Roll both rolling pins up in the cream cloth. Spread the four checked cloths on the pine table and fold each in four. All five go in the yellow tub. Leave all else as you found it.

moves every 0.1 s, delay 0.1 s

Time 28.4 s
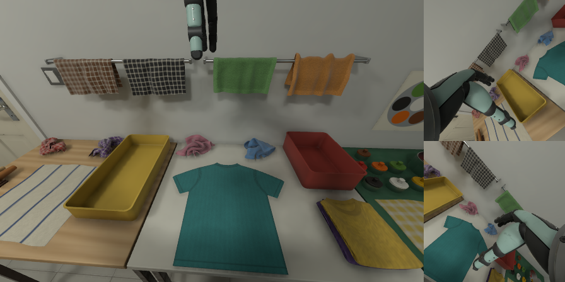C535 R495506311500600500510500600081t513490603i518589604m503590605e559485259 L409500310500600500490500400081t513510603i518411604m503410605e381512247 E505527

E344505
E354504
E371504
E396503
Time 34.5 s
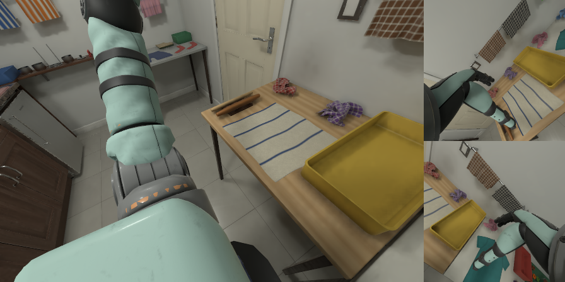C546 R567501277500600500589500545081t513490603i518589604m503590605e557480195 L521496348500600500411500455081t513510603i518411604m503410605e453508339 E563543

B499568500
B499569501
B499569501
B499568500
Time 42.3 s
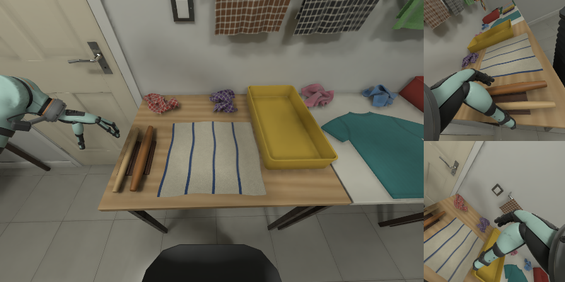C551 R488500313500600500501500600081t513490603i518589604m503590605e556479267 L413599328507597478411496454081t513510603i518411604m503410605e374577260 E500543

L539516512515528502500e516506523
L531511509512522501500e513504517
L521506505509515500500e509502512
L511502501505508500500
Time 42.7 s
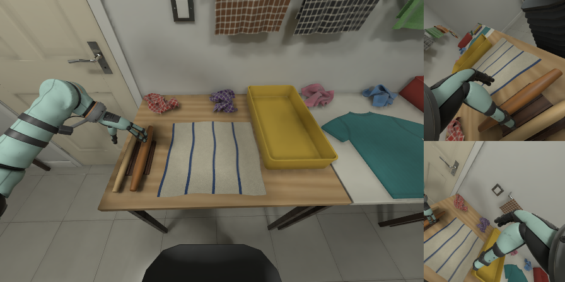C551 R488500313500600500501500600081t513490603i518589604m503590605e555479266 L429607334500600497400500492081t513510603i518411604m503410605e381580270 E500543

hold
hold
L500498499
hold
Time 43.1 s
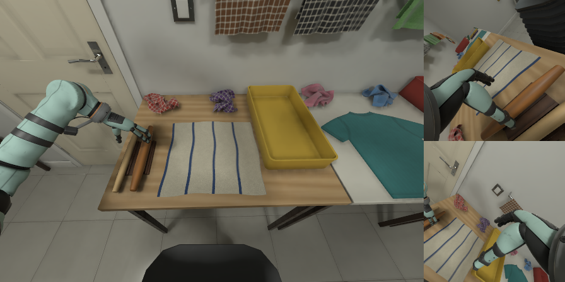C551 R488500313500600500501500600081t513490603i518589604m503590605e555479267 L430607335500600500400500497081t513510603i518411604m503410605e382580271 E500543

hold
hold
L501497499
L502496499
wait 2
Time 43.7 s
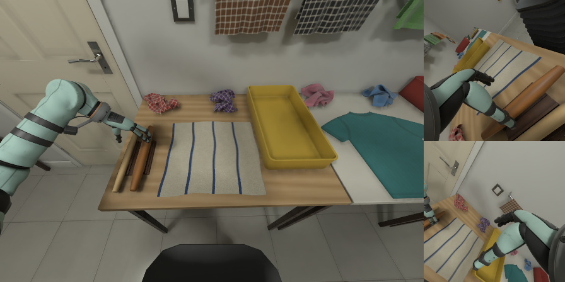C551 R488500313500600500501500600081t513490603i518589604m503590605e555479267 L430607335500600500400500497081t513510603i518411604m503410605e382580271 E500543

hold
L500507500t500495501i500505501m500505500
L500517501t500493501i500507501m500508500
L500523502t500489501i500512501m500512500
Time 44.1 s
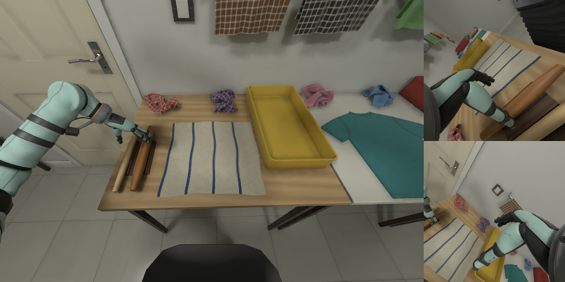C551 R488500313500600500501500600081t513490603i518589604m503590605e555479267 L430609335500600500400500496081t513508604i518414605m503413605e382581271 E500543

L499527502i500511500m500512500
L500527501i500504500m500505500
L501523500t500496500i500503500m500504500
L501520499m500501500
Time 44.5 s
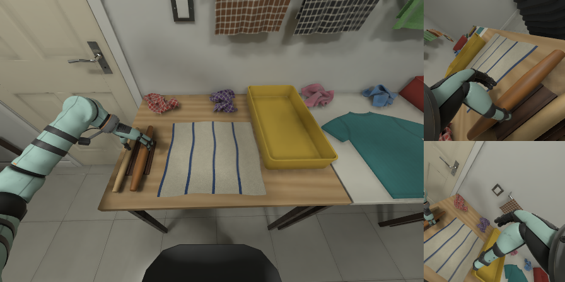C551 R488500313500600500501500600081t513490603i518589604m503590605e555479267 L430622336501600500400501497062t513499605i518424606m504424605e385587270 E500543

L501518499t500489500i500508500m500504500
L501513499t500499500i500500499m500501500
L500507499t500491500i500505500m500504500
L501503499t500503500i500497500m500499500
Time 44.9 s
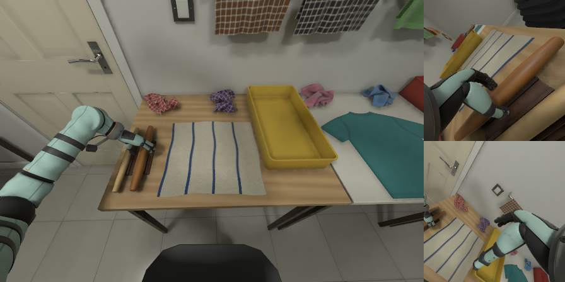C551 R488500313500600500501500600081t513490603i518589604m503590605e555479267 L430629336501600500400501496053t513493605i518428605m504427605e387591269 E500543

Lm500499500
hold
hold
Lt500498500i500502500m500503500
Lt500492500i500508500m500509500
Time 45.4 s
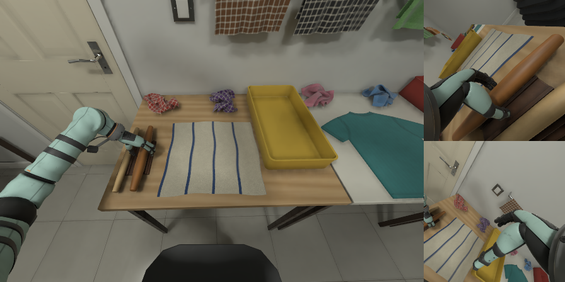C551 R488500313500600500501500600081t513490603i518589604m503590605e555479267 L430630336500600500400500496056t513495605i518426605m504426605e387592269 E500543

Lt500489500i500511500m500512500
Lt500490500i500511500m500512500
Lt500490500i500512500m500512500
Lt500490500i500506500m500501500
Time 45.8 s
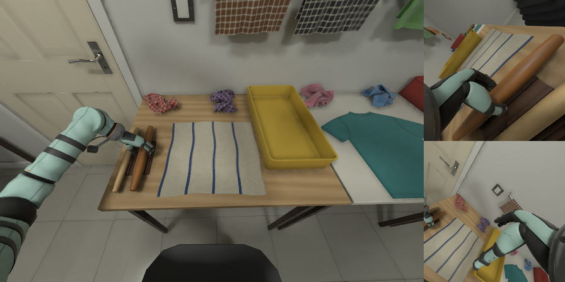C551 R488500313500600500501500600081t513490603i518589604m503590605e555479267 L430630336500600500400500496034t513485605i518438606m504438606e387592269 E500543

Lt500496499i500504499m500502499
Lt501482495i500511497m500506497
Lt503470489i499520493m500512496
Lt503467487i499522492m500513495
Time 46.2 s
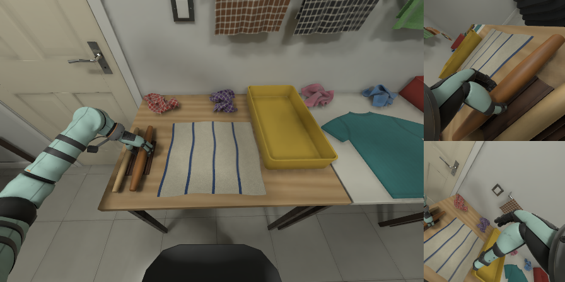C551 R488500313500600500501500600081t513490603i518589604m503590605e555479267 L430630336500600500400500496031t513483605i518440606m504439605e387592269 E500543

Lt504466486i499524491m500515495
hold
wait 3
L501491499t503468488i499523493m501513496
L502483499
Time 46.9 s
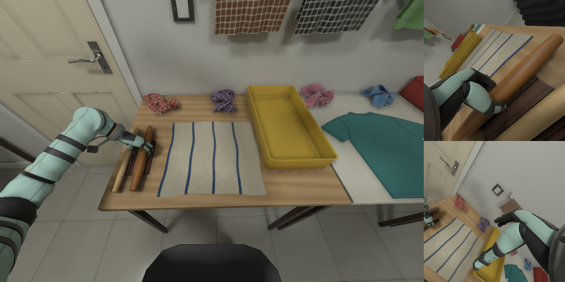C551 R488500313500600500501500600081t513490603i518589604m503590605e555479267 L430630336500600500400500497029t513482604i517440605m503440605e387592269 E500543

L503478499t502469489i500522493
L505477498t502470489i501521493m501512496
L510480499t502472490i500520493
L516486500t502473491i499519494
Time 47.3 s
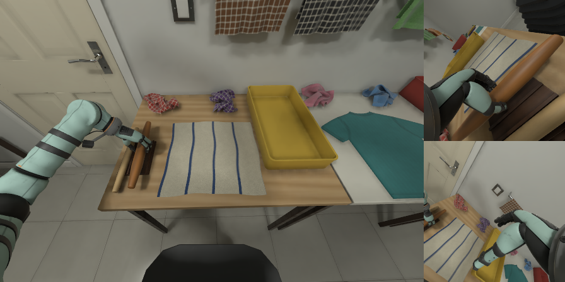C551 R488500313500600500501500600081t513490603i518589604m503590605e556479267 L431622336500600500400500496029t513482604i518440606m503440606e385588270 E500543

L526489501i499518494m500511496
L535490502500501500500t502473491e516504515
L544492503
L550493503500501500500
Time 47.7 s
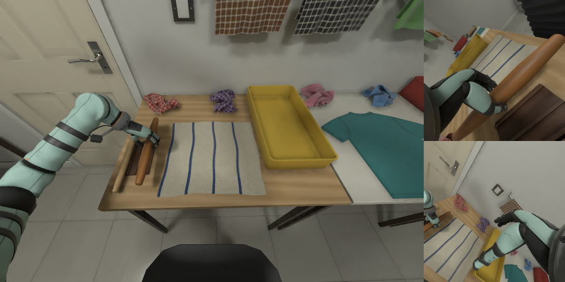C551 R488500313500600500501500600081t513490603i518589604m503590605e556479267 L442618337500600500400500497030t513483604i518441605m504440605e389588274 E500543

L553493503
L554494503t502471490i499518494
L551496503501501500500
L548497503
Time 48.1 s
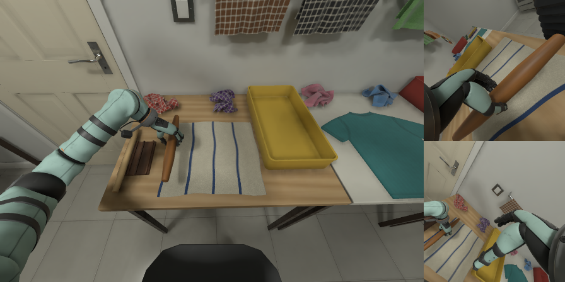C551 R488500313500600500501500600081t513490603i518589604m503590605e555479267 L464616339500600499400500498030t513483604i518441605m504440605e400589284 E500543

L549499502500501499500e535505516
L551502502e539506514
L552504503
L552506503
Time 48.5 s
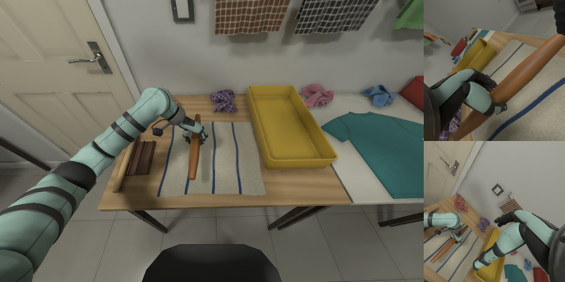C551 R487500313500600500501500600081t513490603i518589604m503590605e555479266 L486616340500600499400500500030t512483604i519441605m504440605e416590291 E500543

L550507502501500500500
L547508502501501500500
L539509502
L530510501
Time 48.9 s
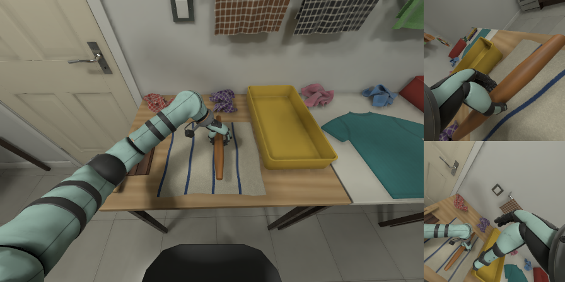C551 R487500313500600500501500600081t513490603i518589604m503590605e555479266 L506620341500600499400500500030t512483604i519441605m504440605e433589295 E500543

L520510500t504471490i498519494m500511496
L511510500
L506511500
L504511500
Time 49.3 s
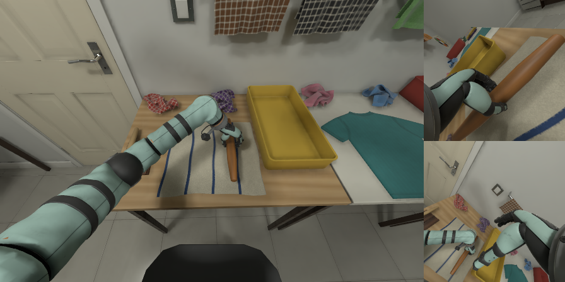C551 R487500313500600500501500600081t513490603i518589604m503590605e555479266 L518625342500600500400500501030t513483604i517441605m503441605e442590295 E500543

L502509499
L501506499
L500503499
hold
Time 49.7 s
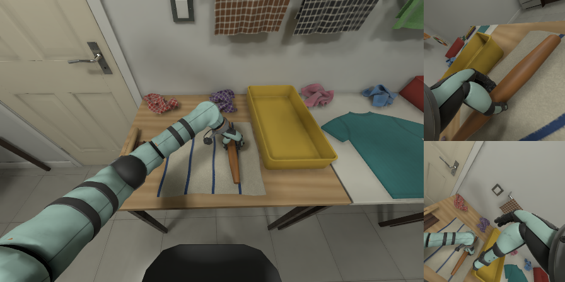C551 R487500313500600500501500600081t513490603i518589604m503590605e555479266 L519630342500600500400500501029t514483604i516441605m503441605e444591294 E500543

hold
Lt501470490
hold
hold
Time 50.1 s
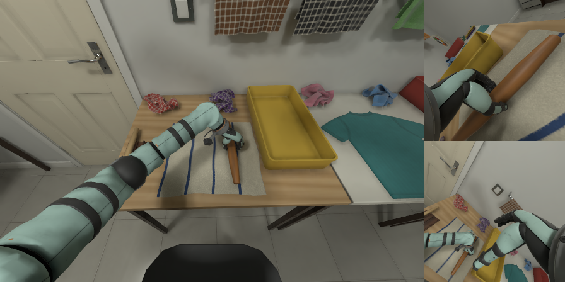C551 R487500313500600500501500600081t513490603i518589604m503590605e555479266 L519631342500600500400500501029t513483604i516441605m503441605e444591294 E500543

hold
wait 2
L499498499
L499499499
L500501499
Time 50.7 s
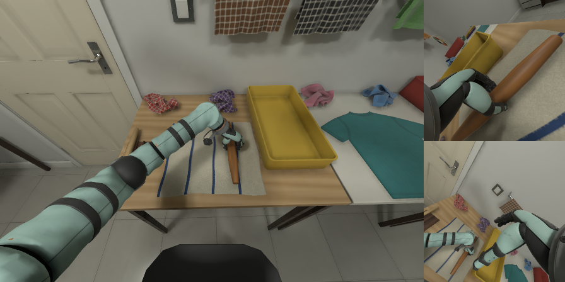C551 R487500313500600500501500600081t513490603i518589604m503590605e555479266 L519631342500600500400500501029t513483604i516441605m503441605e444591294 E500543

L500501498
L500500498
hold
hold
